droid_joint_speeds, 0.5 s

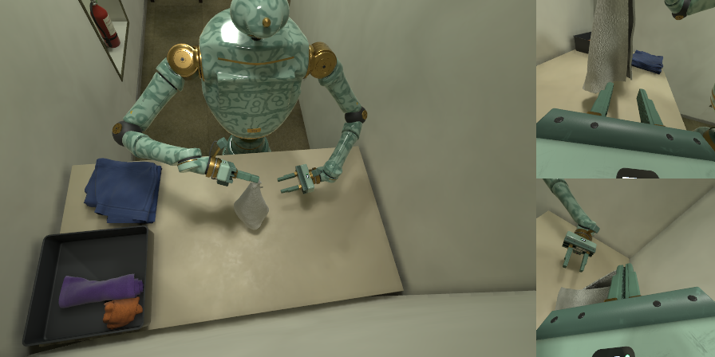R joints 57 47 -51 117 110 -44 -69, 461 -43 403, 25 93 -27, 62 6 79, 3. L joints 23 45 -43 101 139 -53 -73, 405 87 193, 12 -97 -19, -99 -12 -1, 42. Torso joints 413. Base. Camera 812 -124 1186, -40 14 -90, 13 99 10

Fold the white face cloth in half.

[0.00, 0.00, 0.00, 0.00, 0.00, 0.00, 0.00, 1.00, 0.23, -0.07, -0.25, 0.10, -0.38, 0.19, 0.35, 0.69, 0.000, 0.000, 0.000, 0.000]
